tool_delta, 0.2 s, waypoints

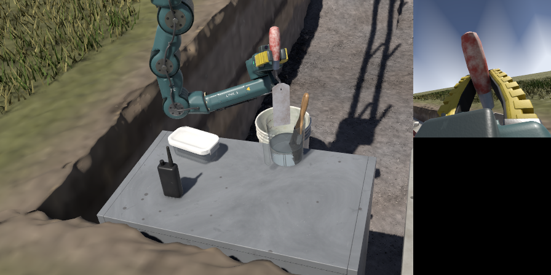R 120 575 1180, 18 -55 -82, -98 -6 -17, 22. Base. Camera 938, -7 57 82, 99 13 0

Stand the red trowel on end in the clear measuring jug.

R508500477493506503490
